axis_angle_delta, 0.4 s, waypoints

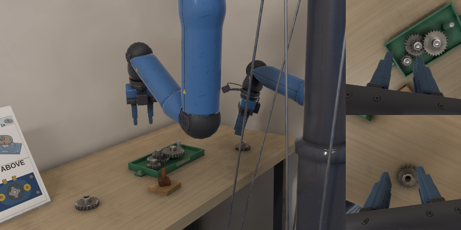R 377 -180 958, 19 21 -96, 75 -66 0, 46. L 444 178 1054, 27 -13 -95, -45 -89 0, 38. Base. Camera -616 767 1375, 81 -54 -25, -56 -82 -5

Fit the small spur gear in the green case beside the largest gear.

right position: -0.2 -1.1 -4.6; rotation: -0.25 0.63 -0.73 0.5
left position: 0.0 0.0 0.0
base: 0.0 0.0 0.0
